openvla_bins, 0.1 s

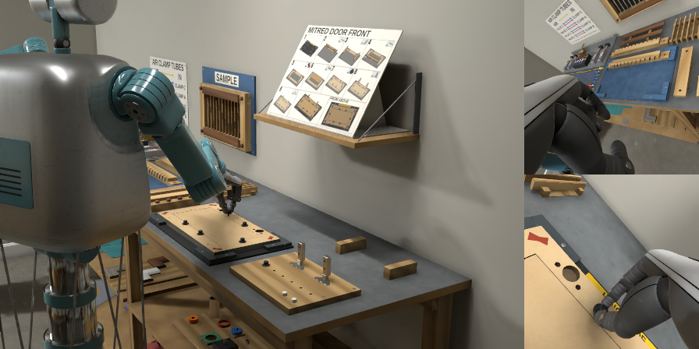R -101 105 2063, 0 97 26, 76 -17 63, 1, tips 15 34 124, 16 56 125, 7 44 63. L -616 -190 2077, 0 97 25, -17 25 -95, 21, tips 16 -22 106, 17 -72 108, 7 -44 74. Base. Camera 656, 0 -97 -25

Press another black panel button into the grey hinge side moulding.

128 130 128 128 128 128 0 128 128 128 128 128 128 128 128 128 128 128 128 128 128 128 55 128 128 128 128 128 128 128 128 128 128 128 128
